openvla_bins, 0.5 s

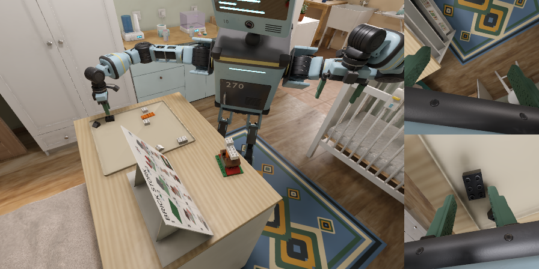R -530 -139 1138, -1 74 68, 30 65 -70, 46. L 497 -140 759, -2 74 67, 97 18 -17, 110. Base. Camera 1583, 2 -74 -67

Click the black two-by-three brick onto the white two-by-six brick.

125 136 132 128 130 129 106 128 128 128 128 128 128 255 128 128 128
